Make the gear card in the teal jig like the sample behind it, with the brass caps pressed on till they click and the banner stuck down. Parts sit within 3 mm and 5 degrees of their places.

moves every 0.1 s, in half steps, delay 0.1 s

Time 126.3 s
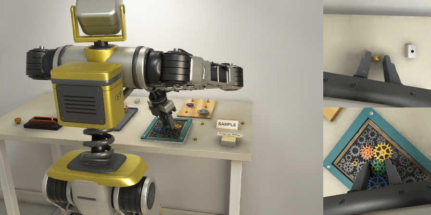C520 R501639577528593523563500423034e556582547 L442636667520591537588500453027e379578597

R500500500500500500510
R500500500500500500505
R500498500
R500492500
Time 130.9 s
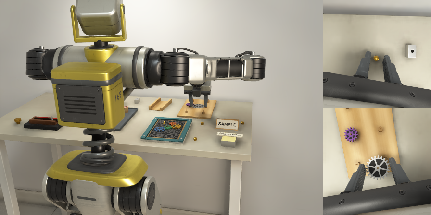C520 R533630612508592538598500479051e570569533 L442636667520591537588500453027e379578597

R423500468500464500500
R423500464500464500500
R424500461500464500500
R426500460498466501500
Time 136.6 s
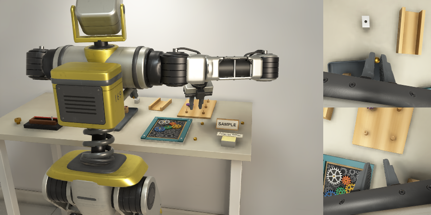C520 R533627597495592539599500512027e577565517 L464627638521591537586500450012e383578598

R611500488500526500500 L564500411
R610500482499526498500 L564500411499502498500
R609500476499526498500 L563500410499504498500e561502501
R606502471502526499500 L563500410e568504497
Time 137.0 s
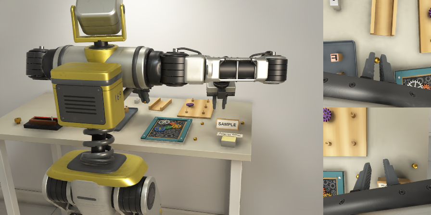C520 R557627594503592539600500492027e579564506 L478627619522591536585500448012e394580599

R589506471502524499500 L564500411500504500500
R571512475500518500500 L564502411
R541526487500510500500 L562504412500502500500
R516540495 L560510416500504500500
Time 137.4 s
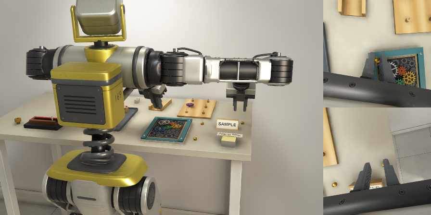C520 R577629589510592538597500475027e579563497 L492627600523591535584500446012e410581598

R502536499 L548524432
R500522500 L534536452
L517534474
L507522491
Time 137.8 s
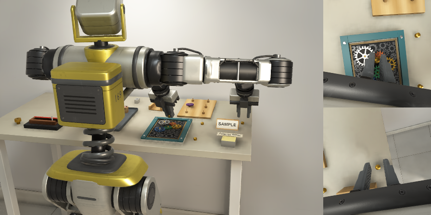C520 R579636588510592538596500473027e579565498 L503632585523591535583500445012e424585593

hold
hold
L500500500
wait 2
L502500503
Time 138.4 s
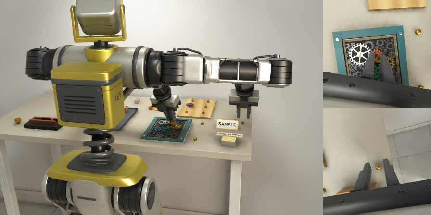C520 R579636588510592538596500473027e579565498 L504635584524591535583500444012e424586592

L505500509
R500502500 L506500510
L507500508
L505502504
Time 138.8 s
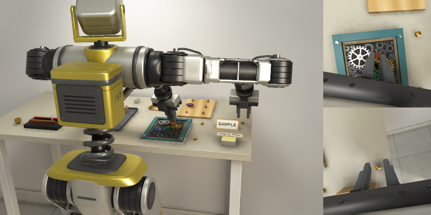C520 R579636588510592538596500473027e579565498 L505635585523591535583500444012e425586592

L502504503
L501506502
L500508500
L500510500
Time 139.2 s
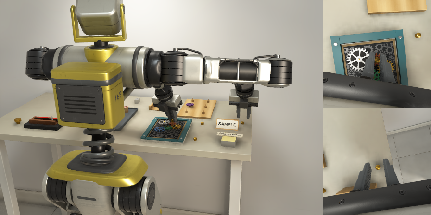C520 R579636588510592538596500473027e579565498 L506636586524591535583500444012e425586592

L500508500
hold
L500502500
hold
hold
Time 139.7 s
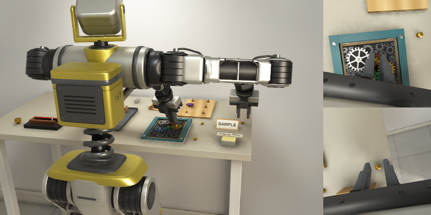C520 R579636588510592538596500473027e579565498 L506637586524591535583500444012e425587591

L500500500500500500510
L500500500500500500508
hold
hold
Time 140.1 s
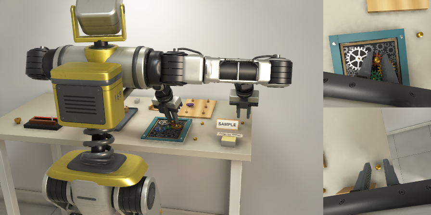C520 R579636588510592538596500473027e579565498 L506637586523591535583500444020e425587591

L500498500
L500492500
L500486500
L501486502
L501490502
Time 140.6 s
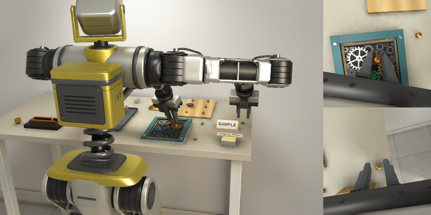C520 R579636588510592538596500473027e579565498 L506636586524591535583500444020e425586592

L501496502
hold
L500500500500500500480
L500500500
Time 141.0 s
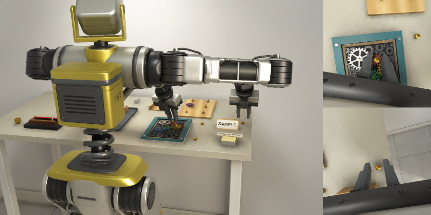C520 R579636588510592538596500473027e579565498 L506635586523591535583500444020e425586592

hold
hold
hold
L500504500
L500508500
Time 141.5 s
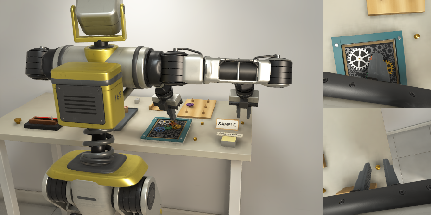C520 R579636588510592538596500473027e579565498 L506635586524591535583500444000e425586592

L500512500
L501516502
R500500500 L501522502
L501526502
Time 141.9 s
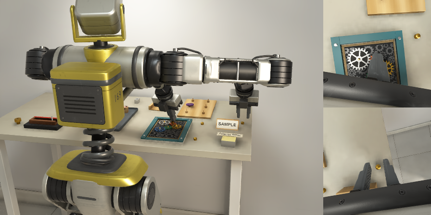C520 R579636588510592538596500473027e579565498 L506635586524590535583500444000e425586592

hold
hold
L501530502
L501534502
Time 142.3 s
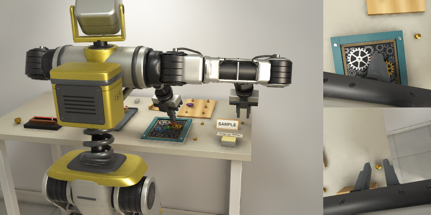C520 R579636588510592538596500473027e579565498 L506636586524590536583500444000e425586591

hold
hold
hold
R502506503498502501500 L500514500
R502510503 L498496501
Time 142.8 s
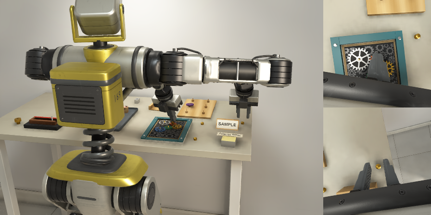C520 R579636588510592538596500473027e579565498 L506636586524590536583500444000e425586591

R501520502 L497490502
R499528498e501498509 L493482504500500500540
R499526498 L480470517
R501516502500500500473 L465458532500498500500
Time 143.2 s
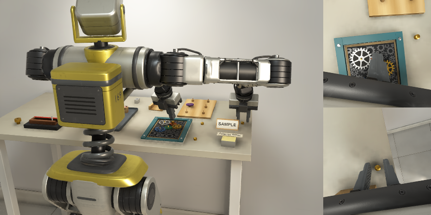C520 R579641588510592537596500472027e579565500 L505633587523591535583500444012e425585592

R500510500 L451448547
L440448556498496501500
L436460561
L435474559498496501500
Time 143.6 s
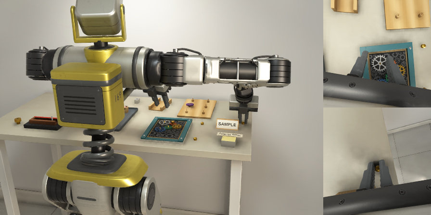C520 R579642588510592537596500472012e579565500 L493622597523591535584500446040e414580598

L435488559
R497502499 L436496561500496500500
R497494499 L436500561
R500484500 L437500558498496501500
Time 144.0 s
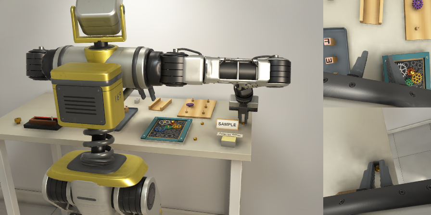C520 R579642588510592537596500472012e579565500 L479620610522591535586500448040e398577600

R499460503 L441502553
R493442504 L450502545
R472442512 L468500528501498502500
R447454524 L485500514
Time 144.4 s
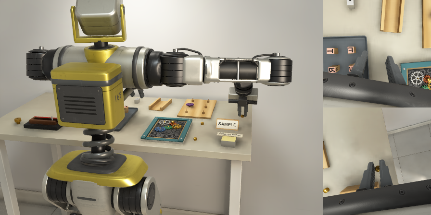C520 R577632589510592537596500472012e579564499 L467620621521591535586500450040e384576599

R421476532 L494500506
R404492533
R395500531
R392502526
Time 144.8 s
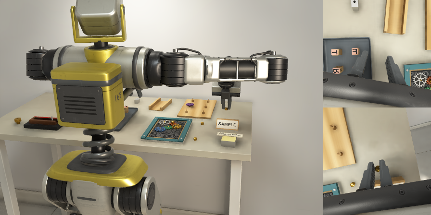C520 R559628595510592537596500472012e579564506 L465620622520591535587500450040e383576599

R392502517e486506564
R391500508e481504567
R392498501e477508567 L500502500
R389500493e474510566
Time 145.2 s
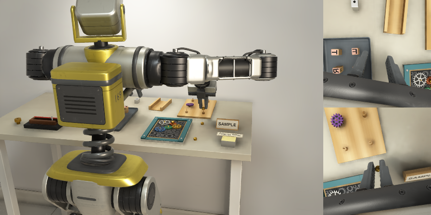C520 R536628598511592537596500472012e576566520 L466620622520591535587500450040e383575599

R392502487
R393502479
R396504473
R401508470
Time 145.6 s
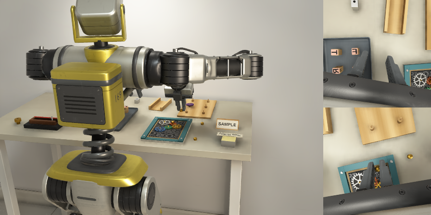C520 R512628594510592537596500472012e569568535 L466620622520591535587500450040e383575599

R420524470
R445538477e467522535
R471534487e481514518
R491522496e491512505
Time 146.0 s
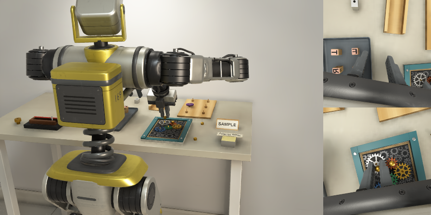C520 R497634588511592537596500472012e560574546 L466620622520591535587500450040e383576599

hold
R500504500
hold
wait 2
R502500503
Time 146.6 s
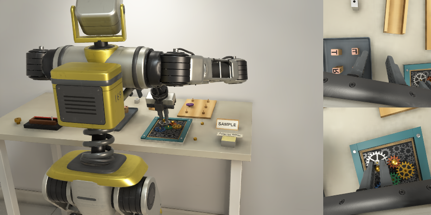C520 R496636588510592537596500472012e559575546 L466620622520591535587500450040e383576599

R503500505
R502500508
R502500508
R502500508
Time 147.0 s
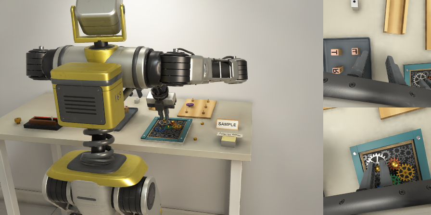C520 R497636589510592537596500472012e559575546 L466620622520591535587500450040e383576599

R502500508
R501502506
hold
R500504500
